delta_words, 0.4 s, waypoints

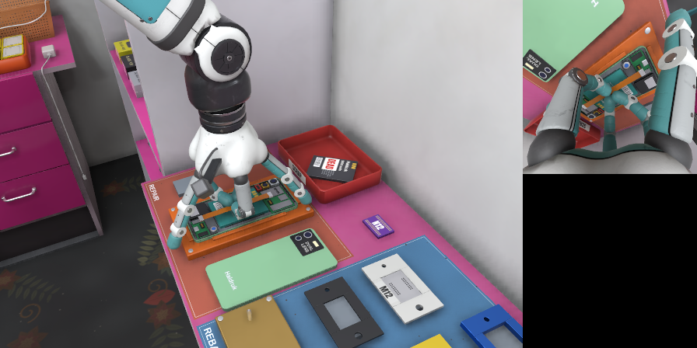R -70 460 508, 0 100 0, -38 0 92, 5, tips 0 -10 132, 101 -33 139, 7 8 131, -7 9 131, -99 -32 140. Base. Camera 491, -4 62 79, 100 7 0

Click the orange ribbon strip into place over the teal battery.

R down 13 tipaway 0 close 4t500501500i500500500m498498498r501499499l500500500
